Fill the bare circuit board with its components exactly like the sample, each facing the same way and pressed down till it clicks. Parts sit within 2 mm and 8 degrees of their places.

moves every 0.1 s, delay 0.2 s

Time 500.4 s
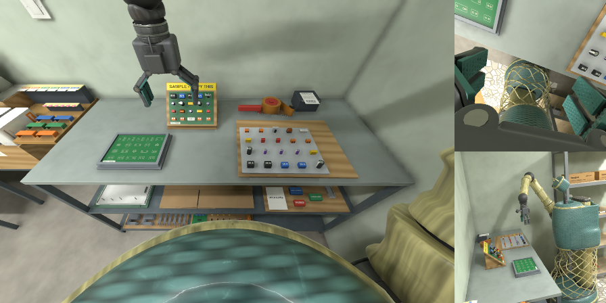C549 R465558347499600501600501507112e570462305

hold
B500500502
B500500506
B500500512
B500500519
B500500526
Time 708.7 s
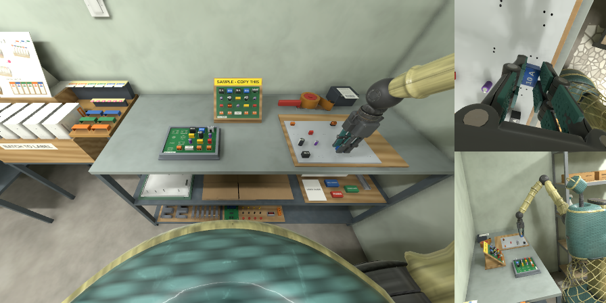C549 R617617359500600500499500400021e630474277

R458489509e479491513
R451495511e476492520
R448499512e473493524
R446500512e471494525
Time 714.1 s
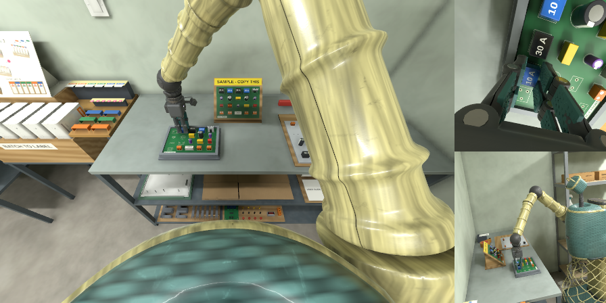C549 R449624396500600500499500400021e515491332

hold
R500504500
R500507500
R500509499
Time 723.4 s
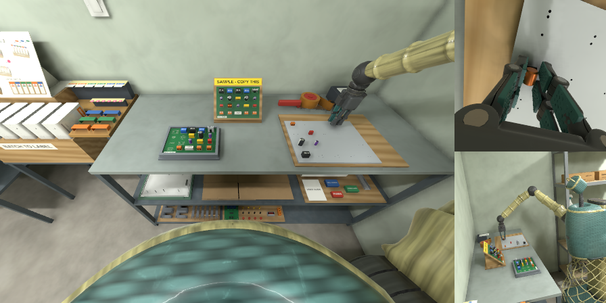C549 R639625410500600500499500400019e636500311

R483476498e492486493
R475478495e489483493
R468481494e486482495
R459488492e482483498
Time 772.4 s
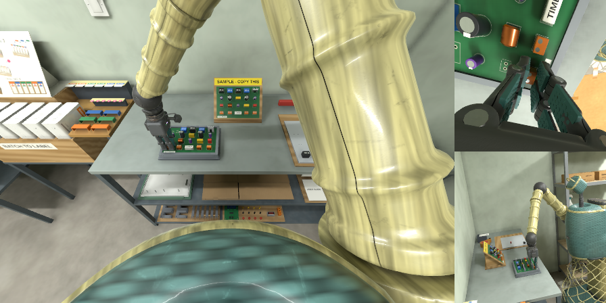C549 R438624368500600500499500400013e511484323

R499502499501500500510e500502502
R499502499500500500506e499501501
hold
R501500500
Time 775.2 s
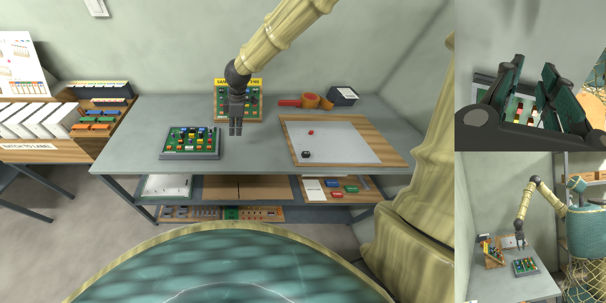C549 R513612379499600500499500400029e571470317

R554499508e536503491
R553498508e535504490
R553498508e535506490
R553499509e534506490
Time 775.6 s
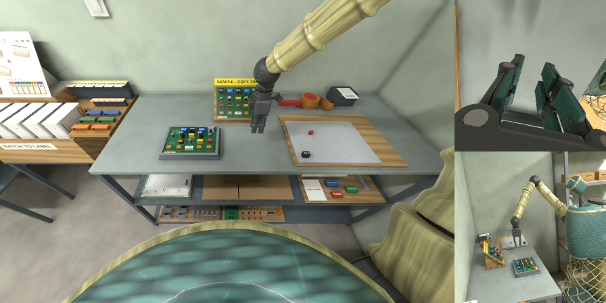C549 R540612383499600500499500400029e593472312

R553499509e533507489
R553499509e532508488
R553498508e531509488
R553499508e529510489
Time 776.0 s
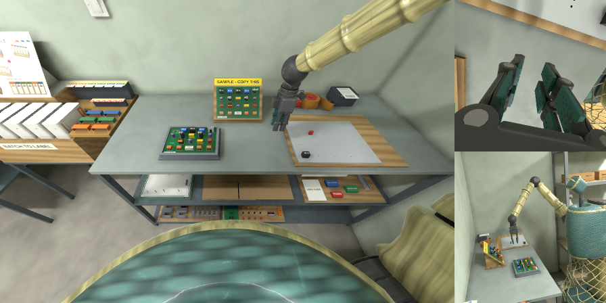C549 R560612386499600500499500400029e605475308

R551499509e527510489
R547499508e524510490
R542499507e521509492
R535502505e517509495
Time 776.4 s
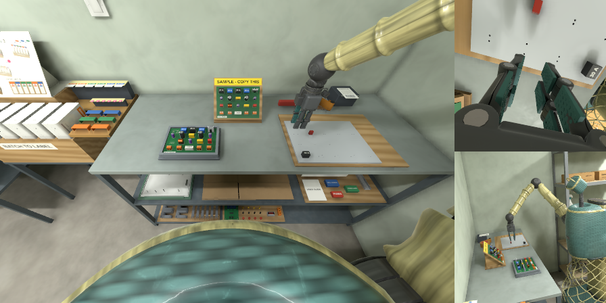C549 R586612390499600500499500400029e623481302

R528505505e512508498
R520508504e507507501
R512508503e504506503
R506508501e502504504
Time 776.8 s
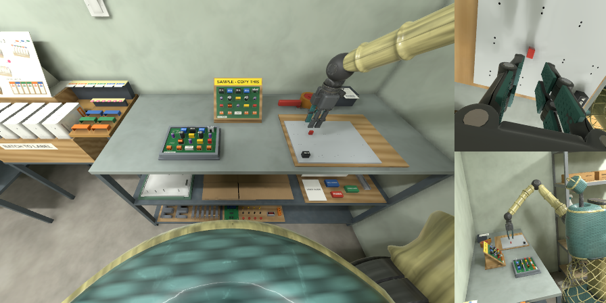C549 R600613392499600500499500400029e628484300

R503508500e501503504
R501506500
R500504500
R499501500
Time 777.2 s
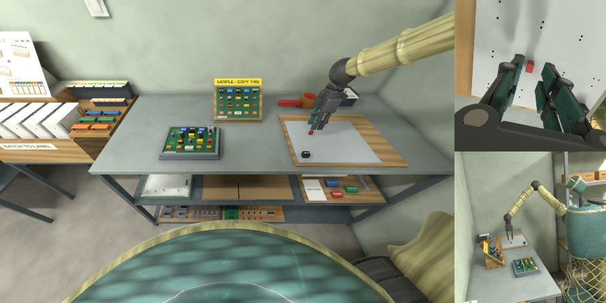C549 R604618393500600500499500400029e630487302

hold
hold
hold
R499505500500500500494
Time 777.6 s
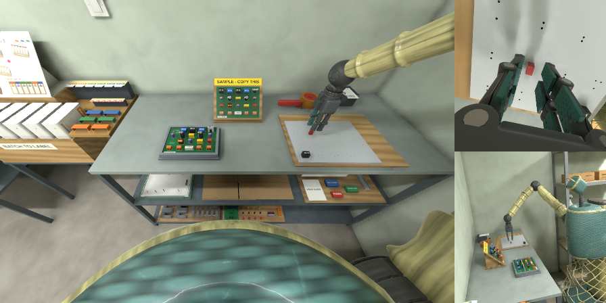C549 R604618393500600500499500400029e630487303

R498512499500499500500
R498515499
R499514500e501506508
R500510500e502506505
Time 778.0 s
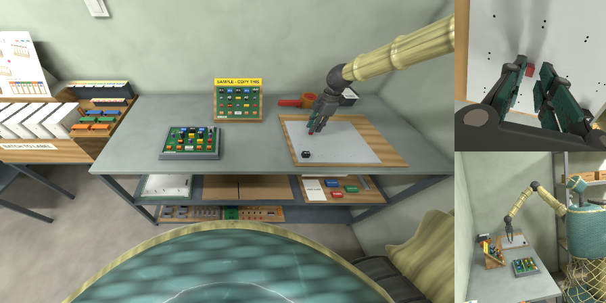C549 R603623393500600500500500400023e629488305

R500506499
R499502500
R499499500
hold
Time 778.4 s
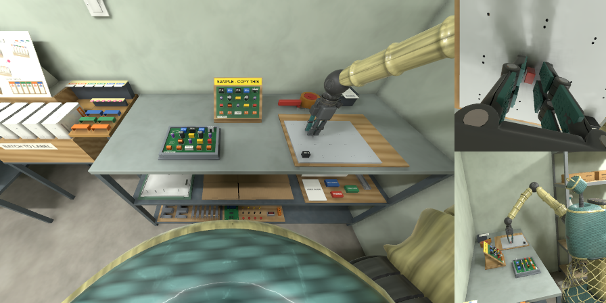C549 R603626393500600500500500400023e629490307

R500499500500500500478
hold
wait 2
R500499499
hold
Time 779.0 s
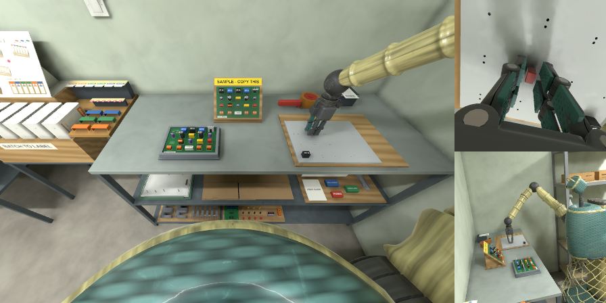C549 R603626393500600500500500400023e629490307

hold
hold
hold
hold
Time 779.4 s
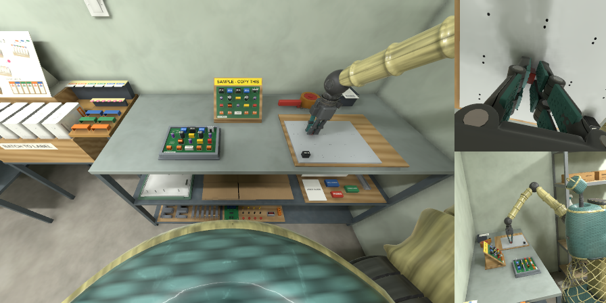C549 R603626393500600500500500400011e629490307

R500495500
R499490500
R498484500
R496480499e500493491
R490477499e498491491
R483476498e492488493
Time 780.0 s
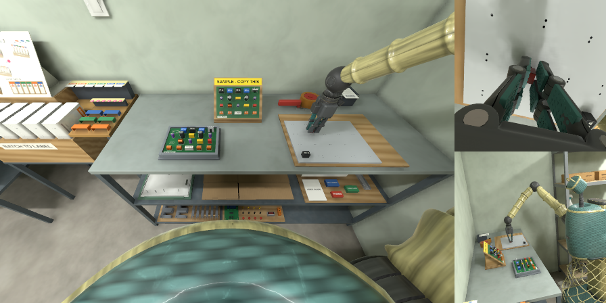C549 R603622393500600500500500400011e629488305

R473479497e486487496
R464482497e482487500
R456489496e477487506
R449495495e472488511
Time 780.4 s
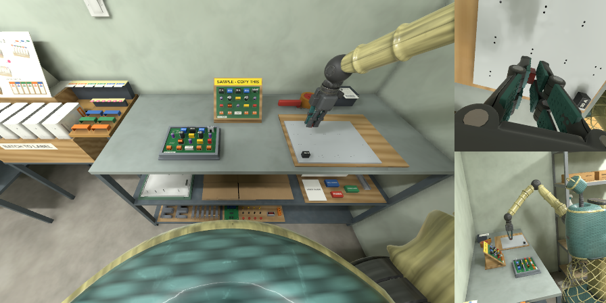C549 R596613392500600500500500400011e626483301

R446499495e470489513
R444499495e468491514
R444499495e467492514
R444500494e467493513
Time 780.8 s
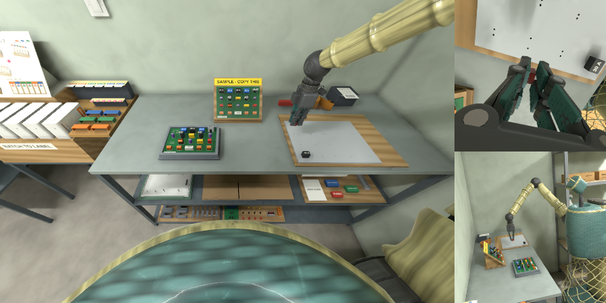C549 R575610390501600500500500400011e613477306

R443500495e466494513
R443500495e465495513
R444500494e464495512
R445500495e463496511
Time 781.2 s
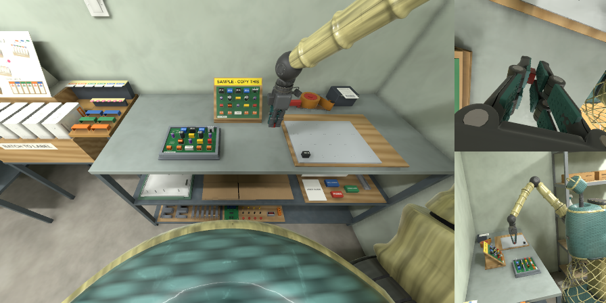C549 R547610388501600500499500400011e593473313

R444499495e463498510
R444499495e463499510
R444500495e463500509
R444500495e462501508
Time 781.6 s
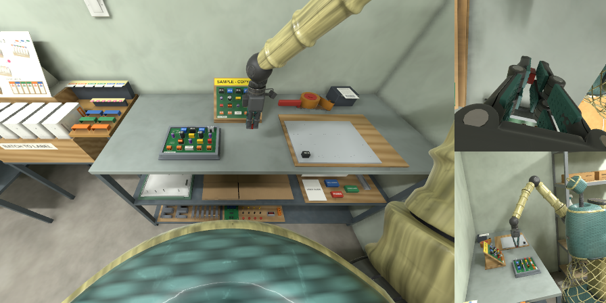C549 R522610385501600500499500400011e575471318

R445500494e462502507
R445499494e463503507
R445500495e462504506
R444500495e461505505
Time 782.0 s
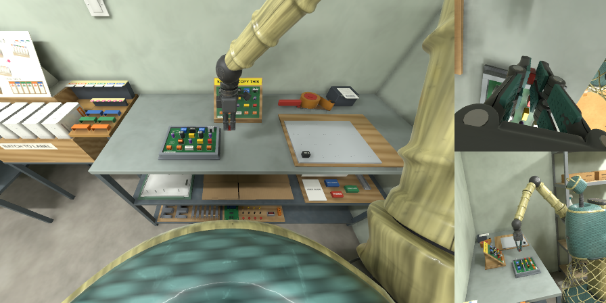C549 R498610383501600500499500400011e557472321

R444500495e462507504
R445499495e462508503
R446499495e463508502
R447500494e464509502
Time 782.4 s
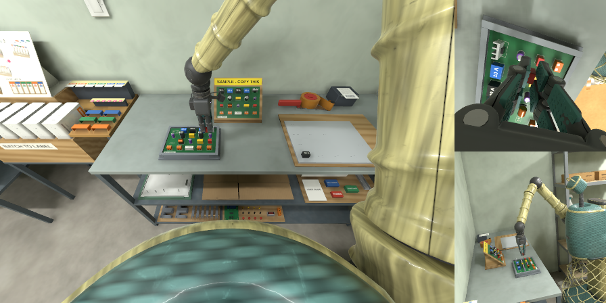C549 R476610381501600500499500400011e544474323

R451501495e467510502
R456501496e470510501
R464501497e475509501
R471503497e480508501
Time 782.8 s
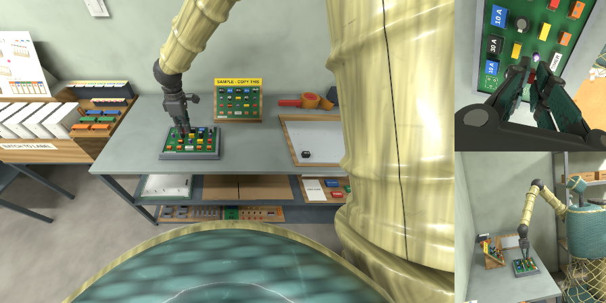C549 R453610379501600500499500400011e528478323

R479505497e485507501
R486505498e490506501
R492504499e494504502
R497504500
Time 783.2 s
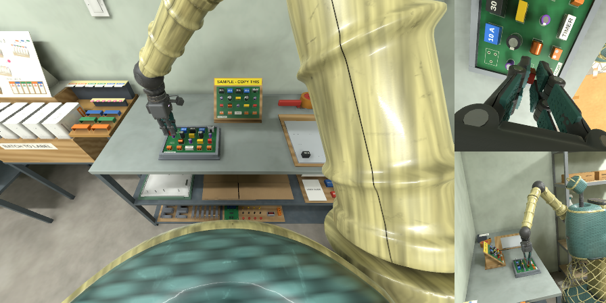C549 R439612377501600500499500400011e517483324

R499503500
R500502500
R500501500
hold
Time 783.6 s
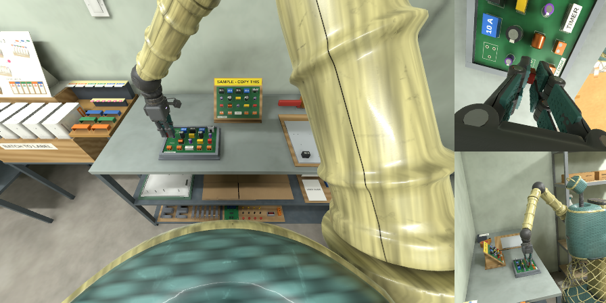C549 R438614377500600500499500400011e516484325

R500500500500501500500
hold
hold
hold
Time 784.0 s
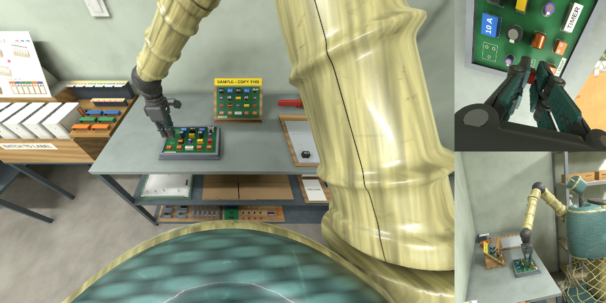C549 R438614378500600500499500400011e515484325

hold
R501505500
R501511499
R501514499
R500513500
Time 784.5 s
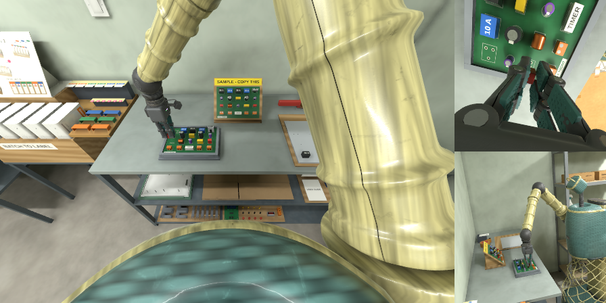C549 R438616378500600500498500400011e515484325

R500510500
R500508500
R500506500
R499505499e500503503
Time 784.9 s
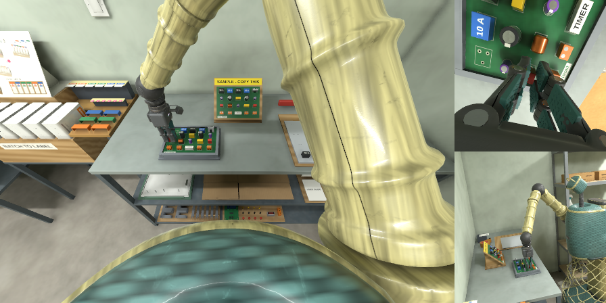C549 R438622378500600500498500400011e513487326

hold
hold
hold
R500504500
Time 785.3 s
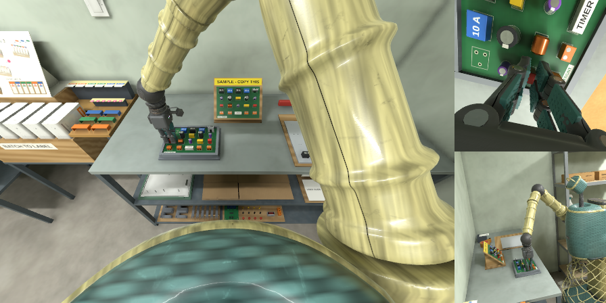C549 R438623377500600500498500400011e512488327

R500508500
R500510499
R500512499
hold
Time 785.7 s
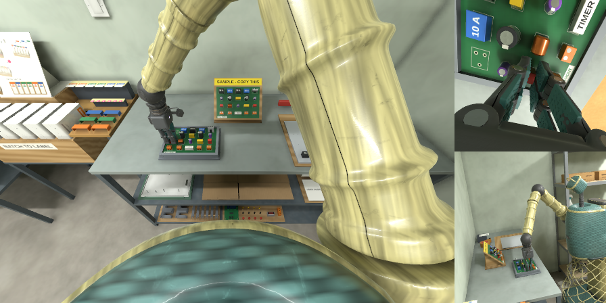C549 R438624378500600500498500400011e512488328

R500511499
R500506499
R500501499
R500498499
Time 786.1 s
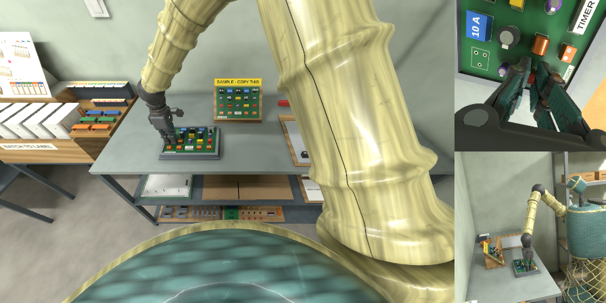C549 R438624378500600500498500400011e511488327

R500496499
R499495499
R500496500
hold
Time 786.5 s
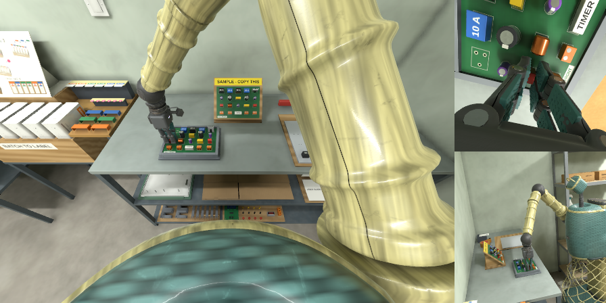C549 R438623377500600500498500400011e512487326

hold
hold
R500501500
R500503500500500500510
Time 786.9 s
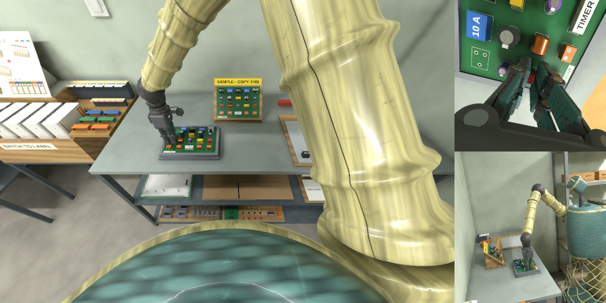C549 R438623377500600500498500400011e512487327

R500502500500500500506
hold
hold
hold
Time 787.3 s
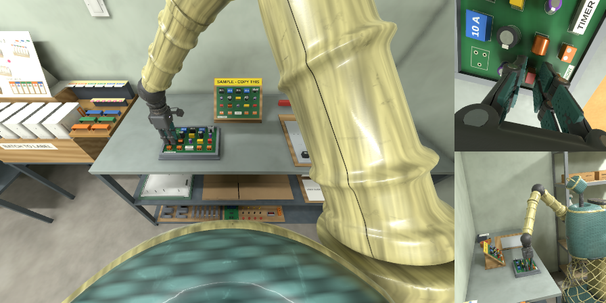C549 R438624378500600500499500400018e512488327

R500497499e503500501
R500493499e504498500
R500488500e504495497
R500485500e505493496
R503483500e508492495
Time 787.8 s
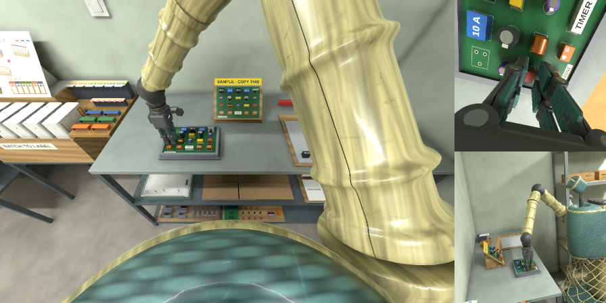C549 R438622377500600500498500400018e513486326

R509482499500500500521e512490494
R516484498e516488494
R523487497e519487495
R532491496e525486495
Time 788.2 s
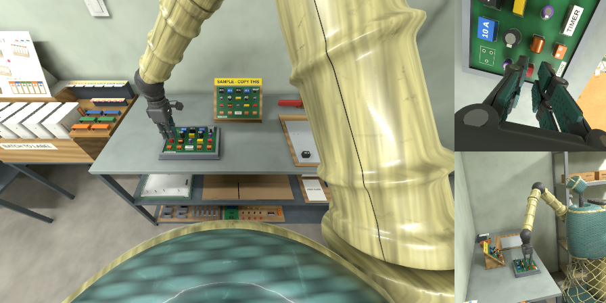C549 R441614377500600500499500400024e519482324

R541496495e529486495
R547498495e532486495
R550499494e534487494
R551499493e535488493
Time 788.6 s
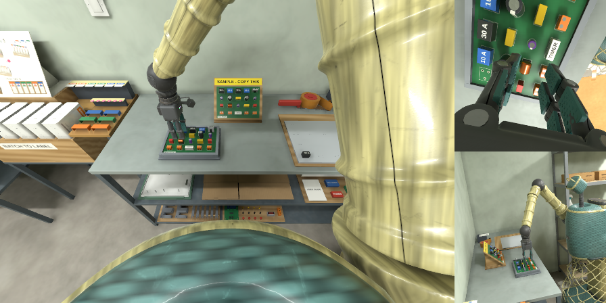C549 R456611375499600500499500400039e531475321

R551499493e535488492
R551499494e534489492
R551499494e535490491
R552499494e536492490
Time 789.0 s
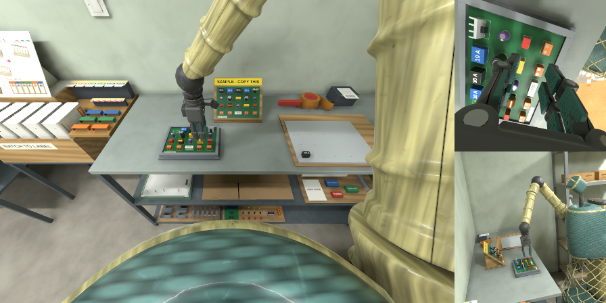C549 R476612372499600500499500400039e543471319

R552498494e536492489
R551499494e535493489
R551499494e535494488
R551499493e535495486
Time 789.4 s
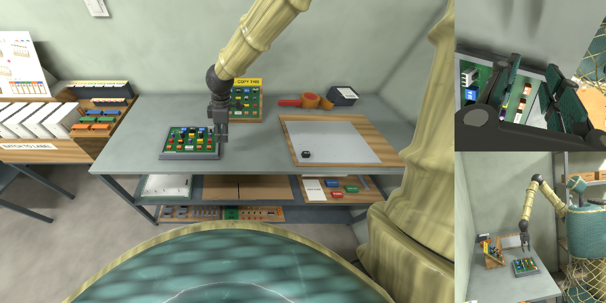C549 R501611369499600500499500400039e564466313

R551498493e535496485
R551498494e535497485
R551499494e535499484
R551499494e535500483
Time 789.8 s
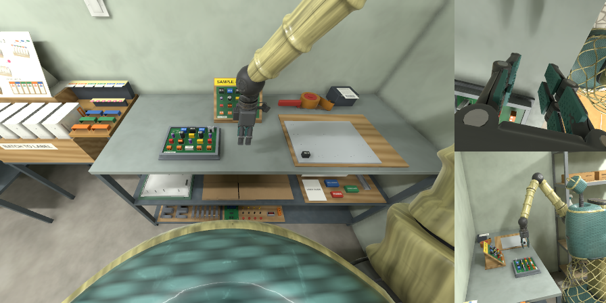C549 R524612366499600500499500400039e581465307

R551499494e534501482
R551498494e534501481
R552498494e534502479
R551499494500500498500e532503479
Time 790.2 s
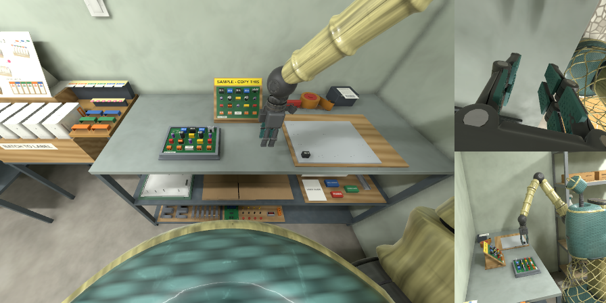C549 R547612363499600500499500400039e598465298

R549499494e531505479
R546499495e528504479
R541499495e524504481
R534502496
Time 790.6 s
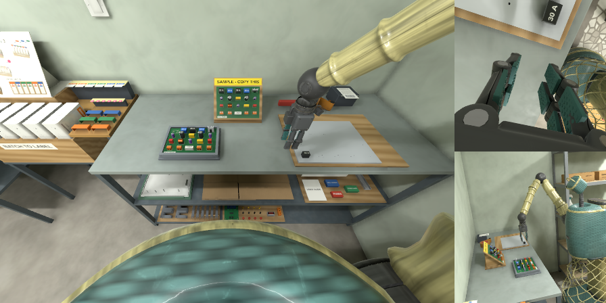C549 R566612360499600500499500400039e610467291

R528505497
R520507499
R513508499
R507508499e503504504
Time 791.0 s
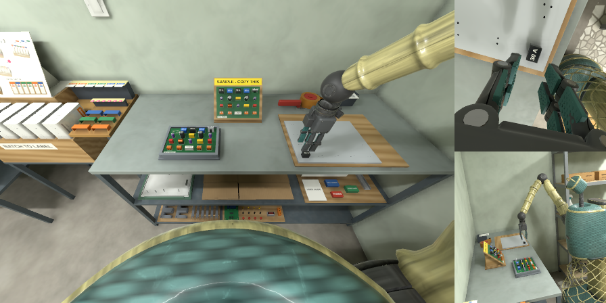C549 R583614358499600500499500400039e620470284

R503507500
R501506500
R500504500
R499501500
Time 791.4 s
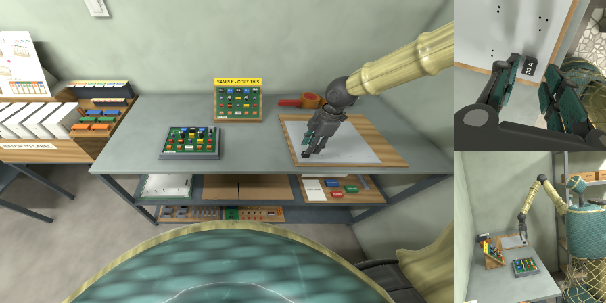C549 R585617358500600500499500400039e621471286

hold
hold
R499506500500500500494
R499512500
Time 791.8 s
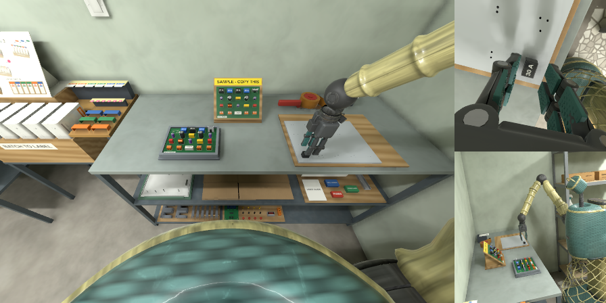C549 R585618358500600500499500400039e620471287

R499515501
R499514501e498505513
R500510499
R500506499
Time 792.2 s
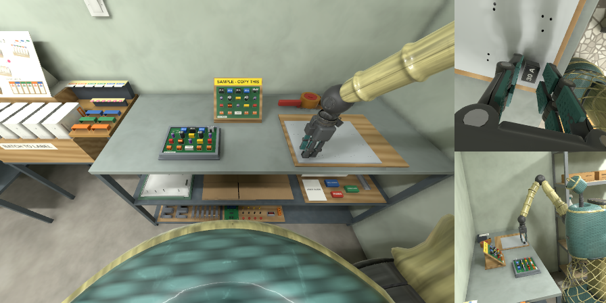C549 R585624358500600500499500400033e619472291

R499502500
hold
hold
R500500499500500500468
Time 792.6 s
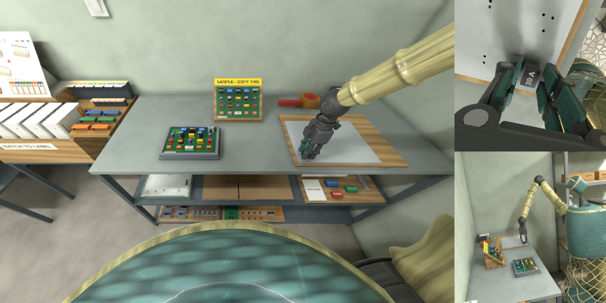C549 R585626358500600500499500400033e618473294

hold
hold
hold
R500499500
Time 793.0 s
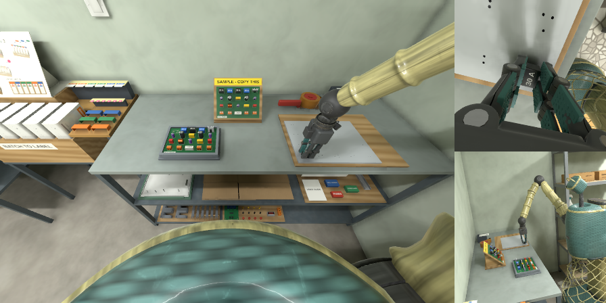C549 R585626358500600500499500400021e618473294

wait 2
R500495500
R499490500
R498484500
R496480501e505495485
R490477502e502495486
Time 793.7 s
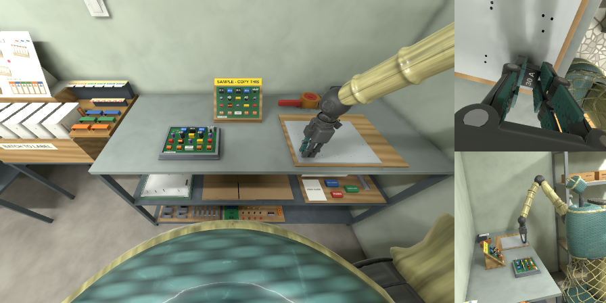C549 R585624358500600500499500400021e619472291

R484477504e495493491
R474479507e488493499
R466483509e483493507
R458490511e476494516
